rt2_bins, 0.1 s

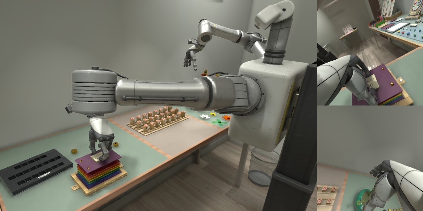R 602 -304 318, 1 0 -100, 87 -49 0, 104, tips 9 -10 133, 25 112 135, 7 113 135, -11 113 131. L 444 477 94, -1 16 -99, 100 -3 -2, 23, tips 15 -22 123, 17 -74 124, 7 -49 67, -11 -46 60. Base. Camera -161 834 569, 62 -70 -36, -73 -68 5

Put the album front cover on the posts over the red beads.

0 128 128 128 128 128 128 0 128 128 128 128 128 128 128 128 128 128 128 128 128 128 126 128 128 128 235 128 128 128 128 128 128 128 128 128 128 128 128 128 128 128
